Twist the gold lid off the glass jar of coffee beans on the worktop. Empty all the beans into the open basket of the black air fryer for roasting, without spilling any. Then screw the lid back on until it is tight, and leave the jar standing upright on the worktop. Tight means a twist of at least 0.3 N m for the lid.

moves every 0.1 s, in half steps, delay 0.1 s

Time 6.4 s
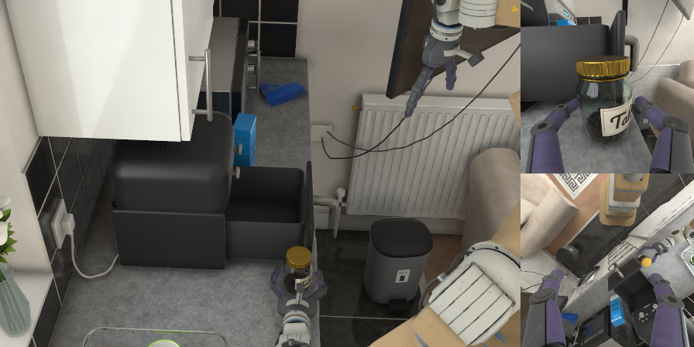C541 R592688528500600501427501431126t500426646i500574647e652628501 L529804506508510599600500492083t500550646i500450647e553757404

Lt500498500
L507492498t500487500i500511500
hold
Lt500491500i500511500
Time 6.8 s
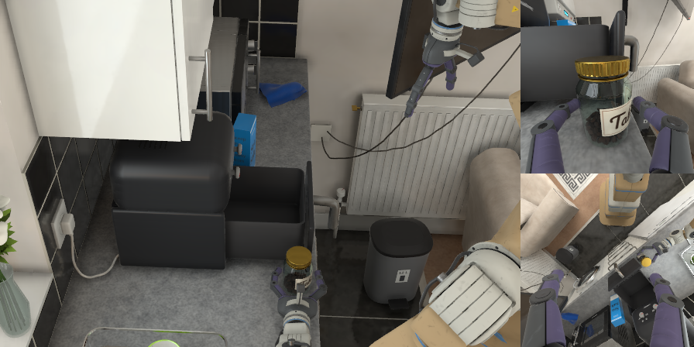C541 R592688528500600501427501431126t500426646i500574647e652628501 L529804506508510599600500492067t500541646i500456647e553758404

Lt500498500i500498500
Lt500490498i500516497
Lt500478495i500533492
Lt500471492i500545486
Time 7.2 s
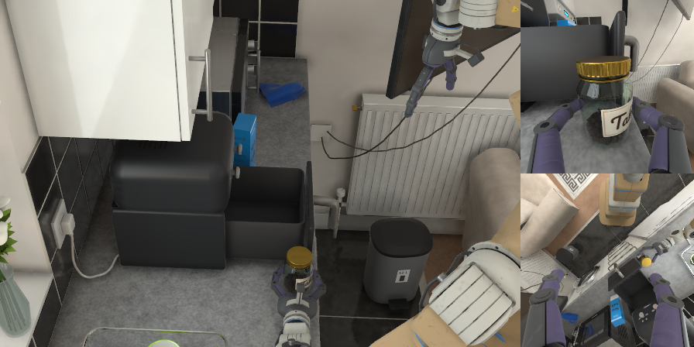C541 R592688528500600501427501431126t500426646i500574647e652628501 L529804506508510599600500492063t500538646i500458646e553758404

Li500543487
Lt500470491i500545485
Li500544486
hold
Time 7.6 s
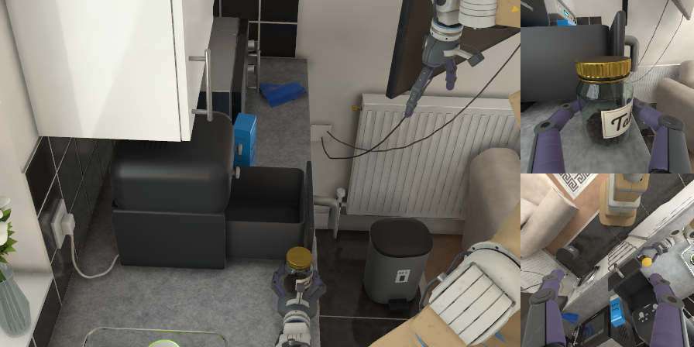C541 R592688528500600501427501431126t500426646i500574647e652628501 L529804506508510599600500492061t500537645i500459646e553758404

hold
hold
hold
hold
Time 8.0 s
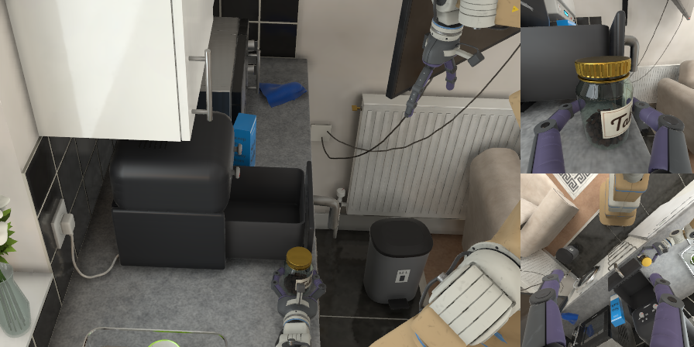C541 R592688528500600501427501431126t500426646i500574647e652628501 L529804506508510599600500492061t500537645i500459646e553758404

R505510494499504501500t500509500i500491500 L505488494e485490505
R501518490497506503500t500512500i500488500 L507480490e488494495
R495532485495508506500t500511500i500489500 L505468486e497500489
R492546479492512506500t500508499i500490499 L506460481e505506483
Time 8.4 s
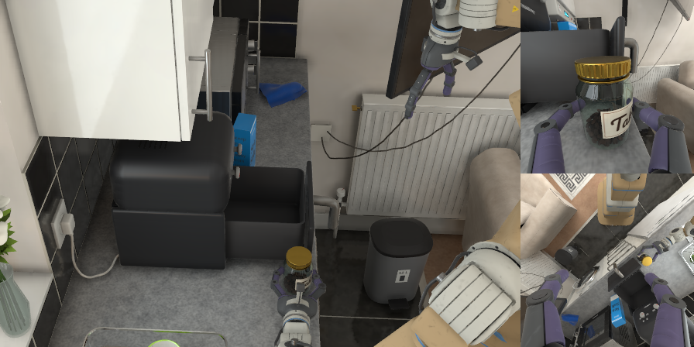C541 R591690527499600500425499433112t500435646i500564647e652628503 L529802505508511599600500492061t500537645i500459646e553758400

R486558474492516506500t500506500i500489500 L509452478499498501500e512508475
R482564470492520509500t500506500i500489500 L515448478499496504500
R479570467490520510500t500506500i500495500 L523452481499494507500
R477570466490520510500t500507500i500496500 L533460485498492509500
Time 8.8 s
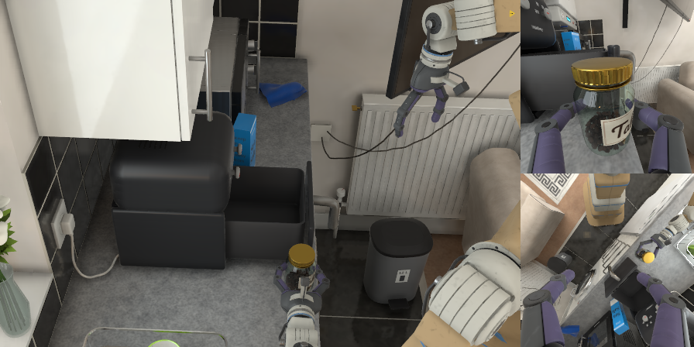C541 R585703522493600495418492444092t500443646i500552647e652633515 L530792500505512599600502494058t500535645i500461646e559761390

R479568464490520510500t500501500i500497500 L538466489498490511500
R479570464490520510500t500507501i500481499 L544470491498488511500
R477572466490520510500t500502500i500499500 L546472494498488511500
R477570466490520510500i500501500e467552527 L546474494496488513500
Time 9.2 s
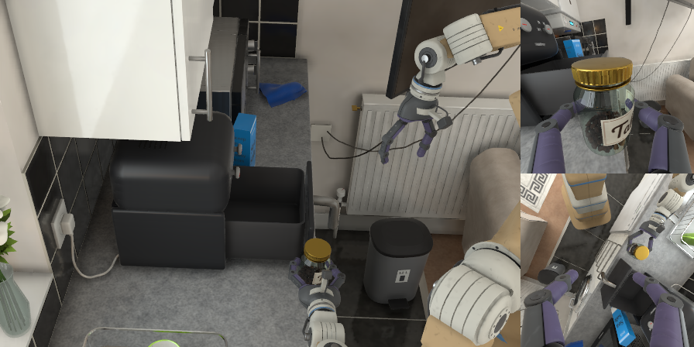C541 R578720514485598489411482459073t500450647i500541647e647645529 L539785498495516599599511503058t500535645i500461646e575764382

R477570466489520509500t500500499i500508500 L548474492496486513500
R477570466490520510500 L546474491496486513500
R476570467490520510500 L545474493498488514500
R478566468492520509500 L546474494496488513500
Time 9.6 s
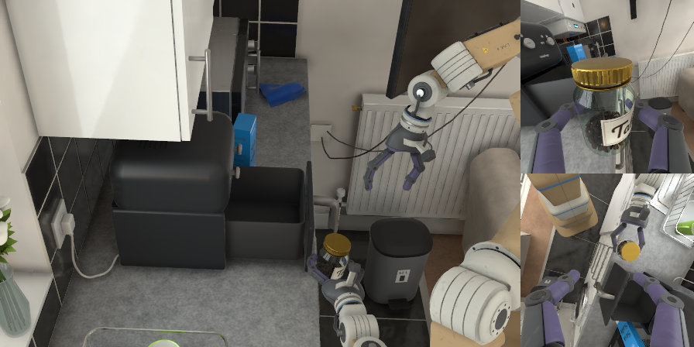C541 R572734507477596486407474473081t500450646i500548647e643653533 L547780497485518597597520511058t500535645i500461646e587764379

R482558472493516507500 L545474493496488513500
R488546475493512507500 L544476491498488511500
R492532482497510506500 L538478494498490511500
R497522489499506504500 L532482494498492509500
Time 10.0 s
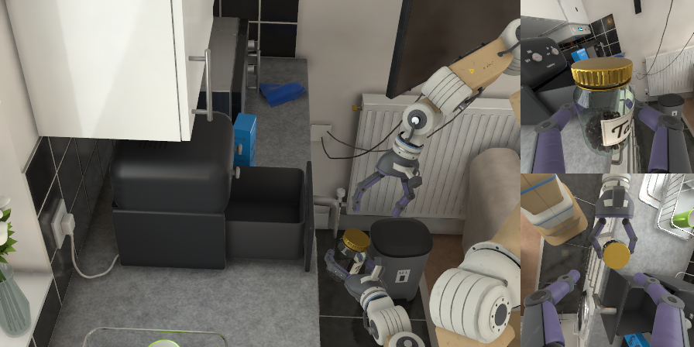C541 R568745502471594483406468486081t500450646i500548647e638663535 L555775495475519595594529519058t500535645i500461646e601761378

L524488495497494506500
R503502497 L515492498499496504500
hold
L504498498
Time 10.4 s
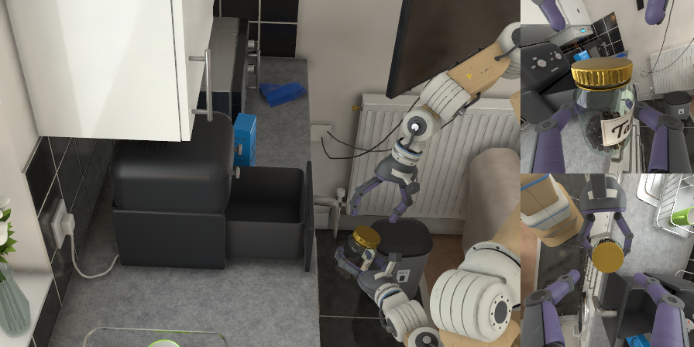C541 R567747501469594483406467487081t500451646i500548647e637665535 L559773495470519594592533522058t500535645i500461646e610758378

hold
hold
hold
R506500497 L503500497
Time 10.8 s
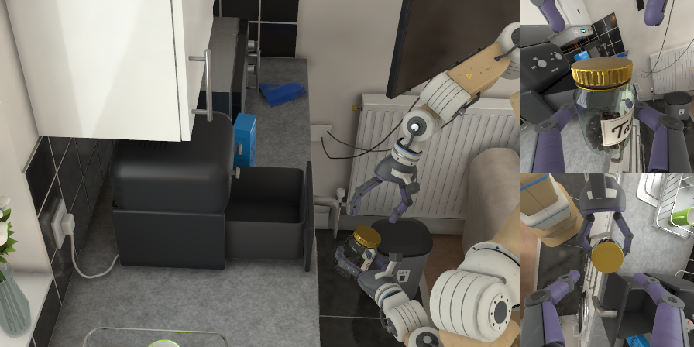C541 R567747501469594483406467487081t500451646i500548647e637665535 L559773495470519594592533523058t500535645i500461646e610758378

R508500497
L504500496
R506498497
R504498496
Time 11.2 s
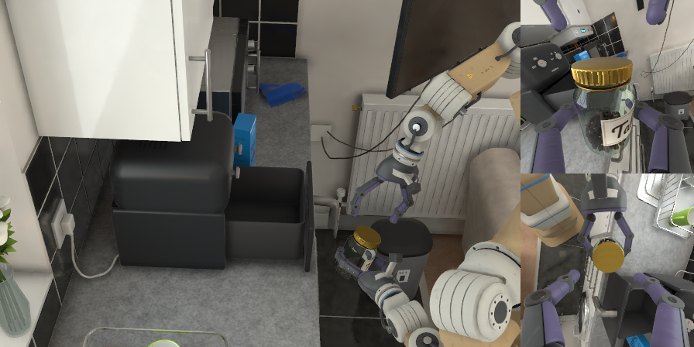C541 R567747501469594483406467487081t500451646i500548647e637665536 L559773495470519594592533523058t500535645i500461646e610758378

hold
hold
R502506491
R501514484500502500500
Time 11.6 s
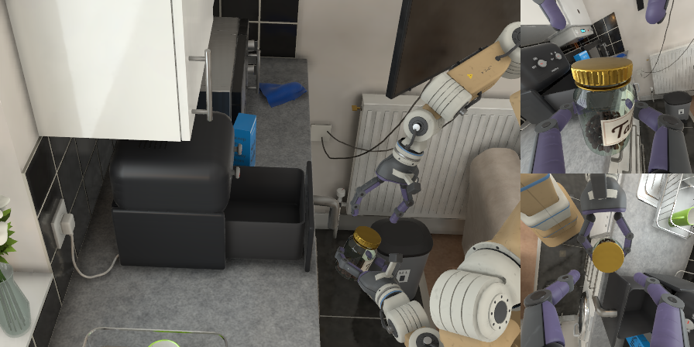C541 R567748500469594483406467487081t500451646i500548647e637665535 L559773495470519594592533522058t500535645i500461646e610758378

R499522477503502500500e478514485
R495528473504502501500e474516478
R493532475
R492532482
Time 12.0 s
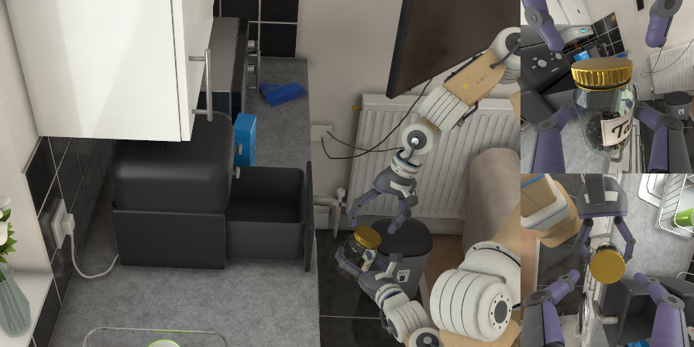C541 R565754496469594486406467488081t500451646i500548647e632668532 L559773495470519594592533523058t500535645i500461646e610758378

R495524490
R500518494
R504510496
hold
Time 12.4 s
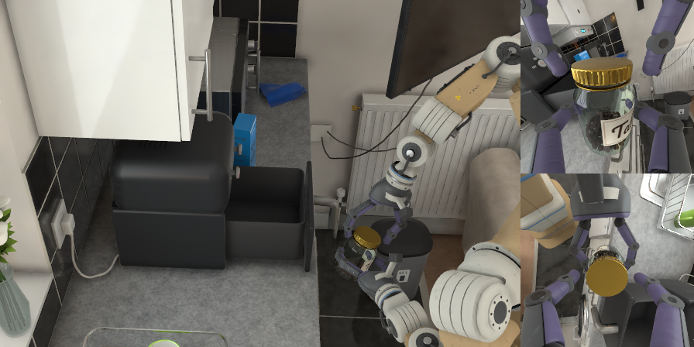C541 R564758495469594485406467488081t500450646i500548647e630670531 L559773495470519594592533523058t500535645i500461646e610758378

R504500498
hold
Rt500505500i500497500
Rt500513500i500488500
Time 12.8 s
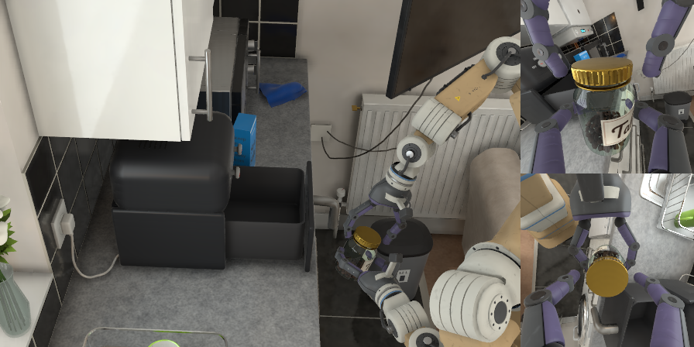C541 R564758495469594485406467488081t500451646i500548647e630671531 L559773495470519594592533523058t500535645i500461646e610758378

Rt500513500
Ri500488500
Rt500511500i500488500
Rt500502500i500496500
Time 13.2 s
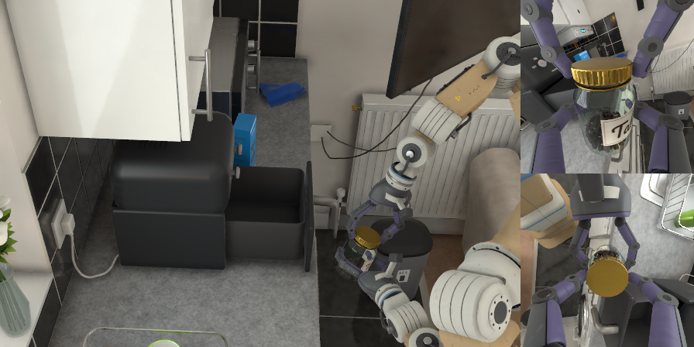C541 R564758495469594485406467488057t500463646i500537647e630671531 L559773495470519594592533523058t500535645i500461646e610758378

Rt500513497i500480495
Rt500523493i500465488
Rt500528491i500459484
Rt500531490i500458483
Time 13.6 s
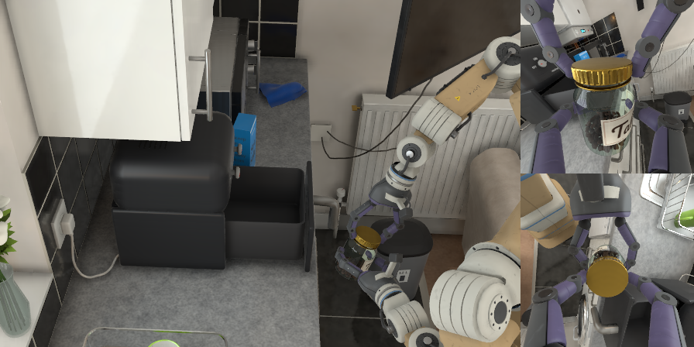C541 R564758495469594486406467488053t500465646i500535646e630671531 L559773495470519594592533522058t500535645i500461646e610758378

hold
hold
Lt500483497i500527494
Lt500497500i500505500
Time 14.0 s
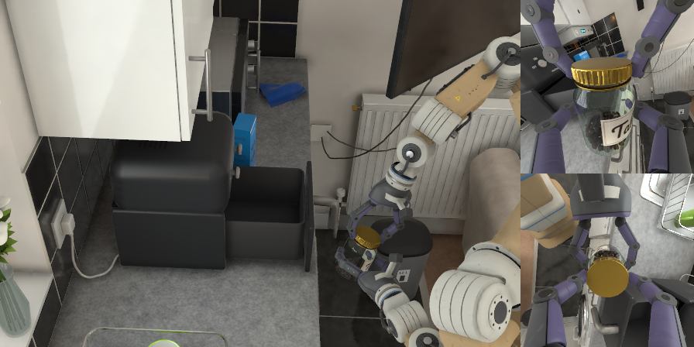C541 R564758495469594486406467488053t500465646i500535646e630671531 L559773495470519594592533523058t500536645i500461646e610758378

Lt500502500i500498500
Lt500503500i500496500
Lt500509500i500493500
Lt500517500i500486500
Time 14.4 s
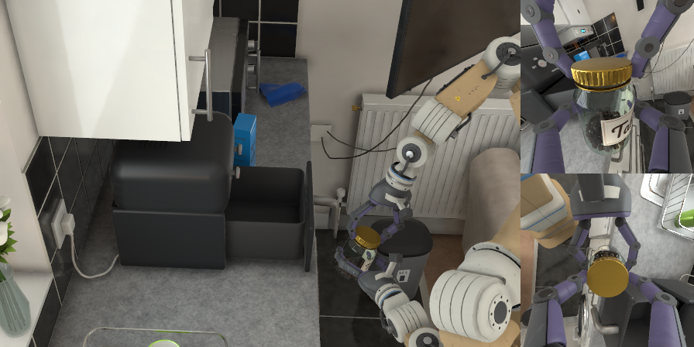C541 R564758495469594486406467488053t500465646i500535646e630671531 L559773495470519594592533522064t500539645i500457646e610758378

Lt500514500i500490500
Lt500507500i500495500
hold
hold
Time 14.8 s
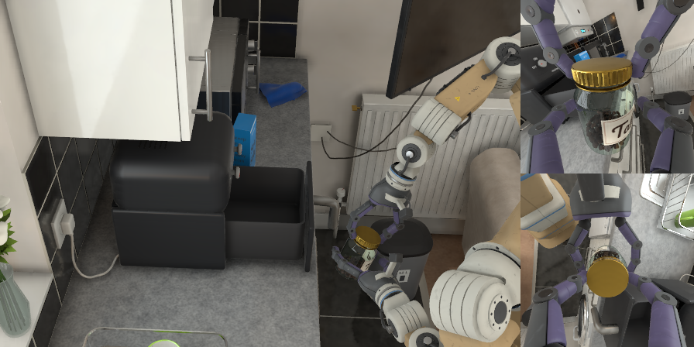C541 R564758495469594486406467488053t500465646i500535646e630671531 L559773495470519594592533522089t500553646i500447647e610758378

hold
hold
hold
L504502496506502503500
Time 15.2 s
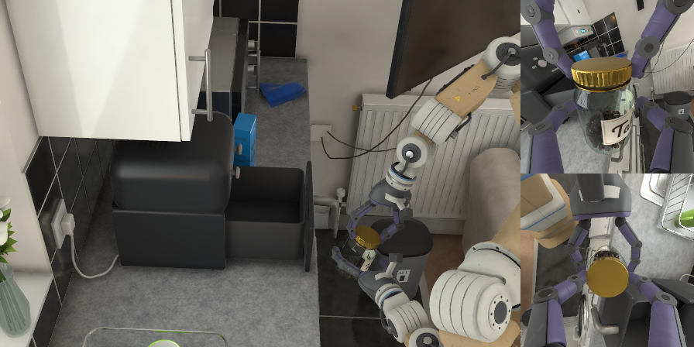C541 R564758495469594486406467488053t500465646i500535646e630671531 L559773495470519594592533522088t500553646i500447647e610758378

L502502491510502504500
L504500490513504504500
L507502490510504504500
L504500493506502503500
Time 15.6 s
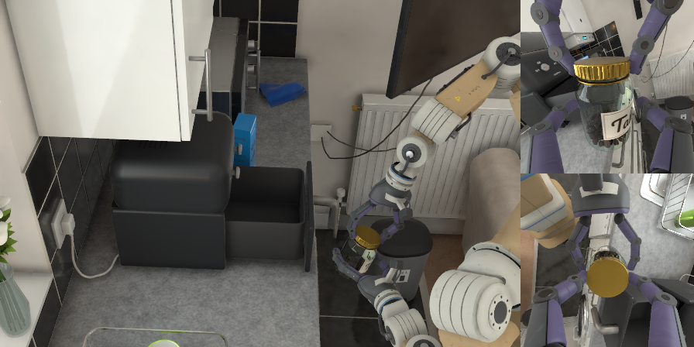C541 R564758495469594486406467488053t500465646i500535646e630671531 L560773493472511595591534523088t500553646i500447647e608759375

hold
hold
Lt500491500i500505500
hold
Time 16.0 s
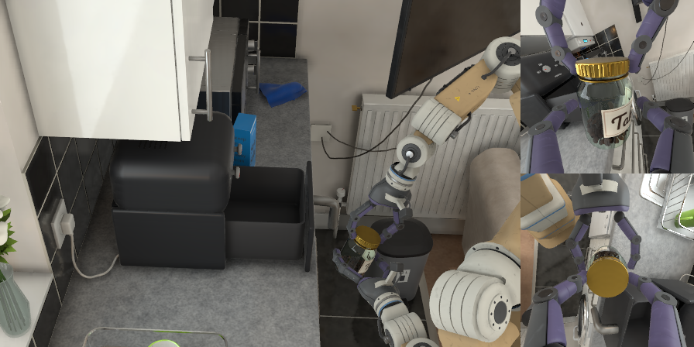C541 R564758495469594486406467488053t500465646i500535646e630671531 L560773493472510596591534523086t500551646i500448647e607759374

Lt500493500i500505500
Lt500499500i500505500
Lt500501500i500505500
Li500505500
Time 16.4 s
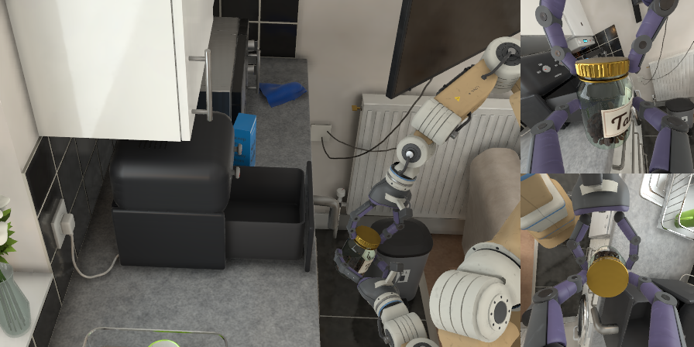C541 R564758495469594486406467488053t500465646i500535646e630671531 L560773493472510596591534523074t500545646i500453646e607759374

Lt500499500i500505500
Lt500495500i500505500
Li500501500
Lt500495500i500499500
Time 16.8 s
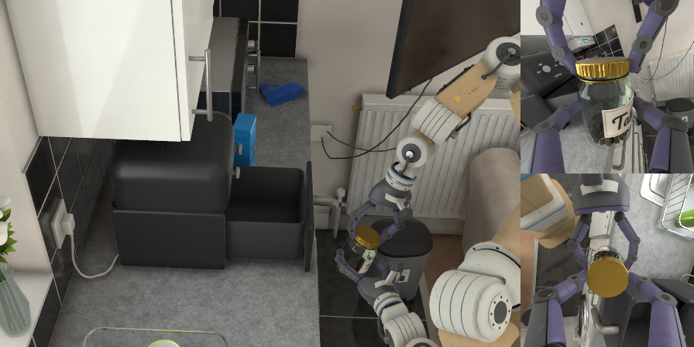C541 R564758495469594486406467488053t500465646i500535646e630671531 L560773493472510596591534523068t500543646i500457647e607759374

Lt500495500i500499500
Lt500490499i500517498
Lt500480497i500534493
Lt500472493i500547486
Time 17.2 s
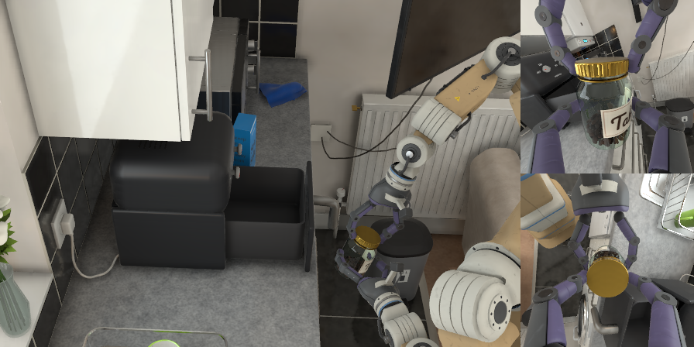C541 R564758495469594486406467488053t500465646i500535646e630671531 L560773493472510596591534523063t500539646i500459646e608759374

Li500544486
Lt500470492i500545485
hold
hold
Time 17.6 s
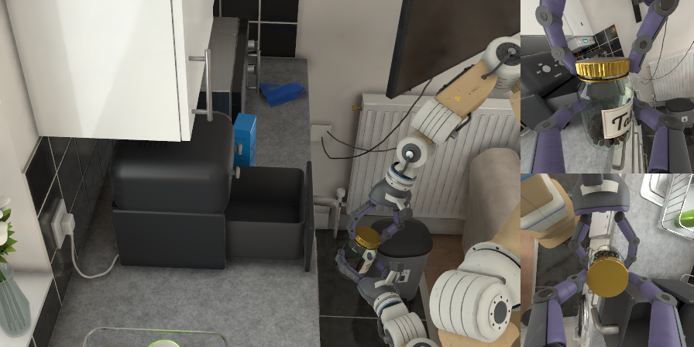C541 R564758495469594486406467488053t500465646i500535646e630671531 L560773493472510596591534523061t500538646i500460646e607759374

R504498498506488503500
R504498498510472504500
R506498497514456508500
R506498497520440511500
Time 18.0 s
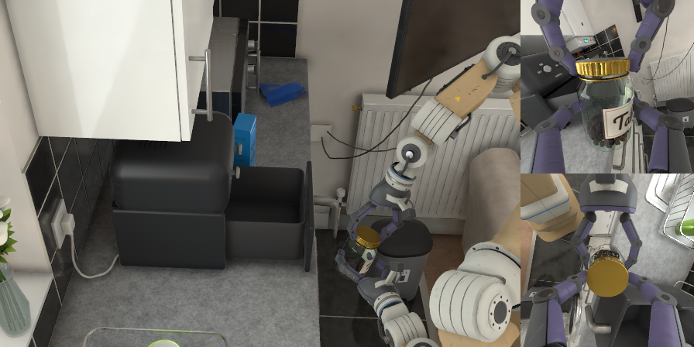C541 R564758495469594486410466474053t500465646i500535646e630670530 L559773493471510595591534524061t500538646i500460646e608758375

R504498498527420512500e497482486
R504498498529412513500 L504500498500504500500
R503498497519440509500
R503498497507480504500
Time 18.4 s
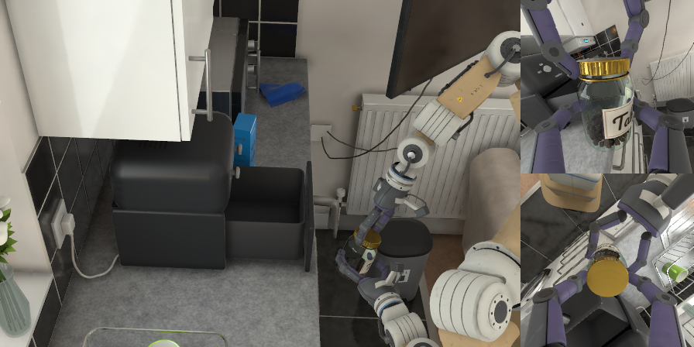C541 R564758495469594486444470423053t500465646i500535646e630665527 L560773493472509596591534523061t500538646i500460646e607758374

R504498498501496501500
hold
hold
R504498498513460507500
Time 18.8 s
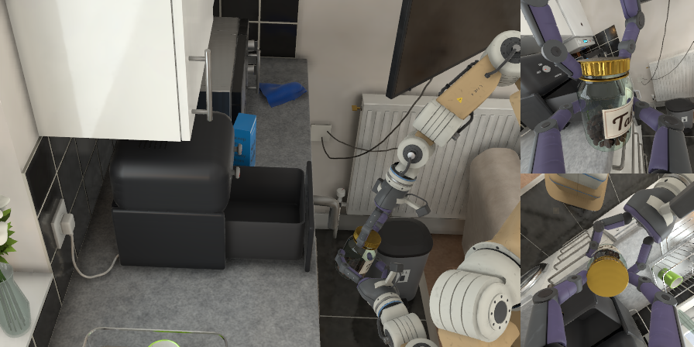C541 R564758495469594486445470422053t500465646i500535646e630665527 L560773493473510596591534523061t500538646i500460646e607758374

R504496498526418513500e498488487
R503496497530404514500
R504496496532400516500
R506496497533400517500e497498494
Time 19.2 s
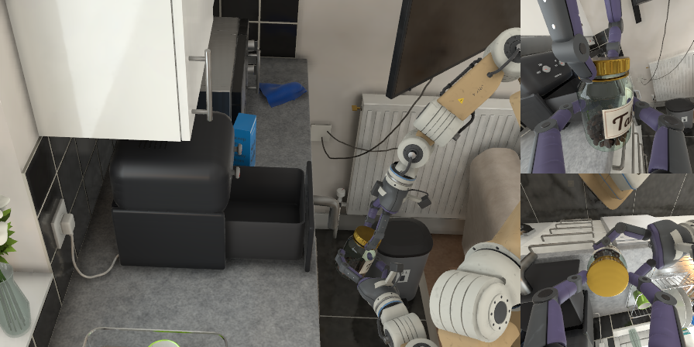C541 R564758495469594485511488401052t500465646i500535646e630660524 L560773493473509596591534523061t500538646i500460646e607759374

R504496498532400516500e496506502
R504496498532402516500e497508503
R504496498533400517500e497510503
R506496497533400517500e497510506
